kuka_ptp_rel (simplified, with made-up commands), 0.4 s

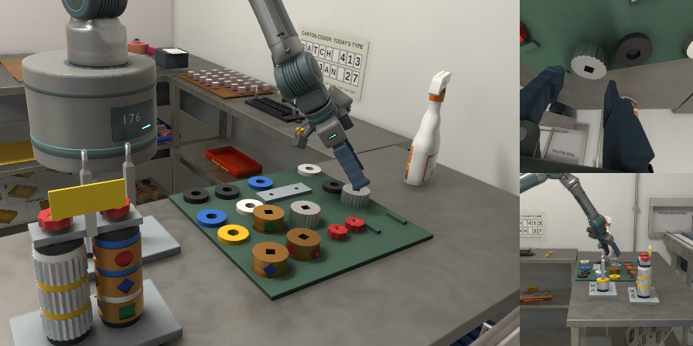R joints 1 57 88 77 24 -103, 754 87 76, 45 39 -80, -56 83 8, 64. Torso joints 249. Camera 1083 -844 477, -48 78 -41, 83 55 7

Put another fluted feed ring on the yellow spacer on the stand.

PTP_REL {A1 0.10, A2 2.08, A3 -0.81, A4 2.72, A5 -0.19, A6 -3.06}
